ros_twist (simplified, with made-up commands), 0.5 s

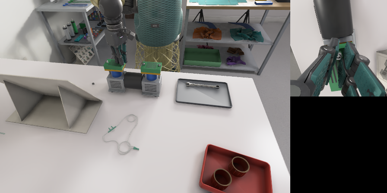R 748 -114 179, 0 0 -100, 86 -51 0, 11. Base. Camera 1403 111 603, -69 -13 -71, -13 99 -5

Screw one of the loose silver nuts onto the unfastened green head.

twist: {linear: {x: -0.001, y: 0.001, z: 0.000}, angular: {x: 0.00, y: 0.00, z: 0.59}}
gripper: {position: 0.020}
cmd_vel: {linear: {x: 0.000, y: 0.000}, angular: {z: 0.000}}
